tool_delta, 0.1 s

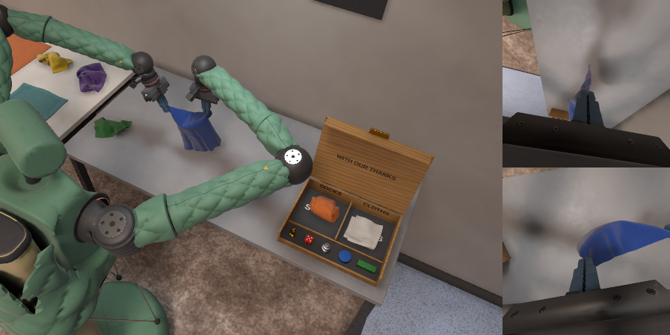R -130 1153 1213, 0 100 0, -93 0 37, 2. L -298 1194 1264, 36 92 -18, 43 1 90, 2. Base. Camera 2258, 3 78 63, 100 -4 0

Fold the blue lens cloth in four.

R516499509500501504498 L504492485499517499499 B500500500
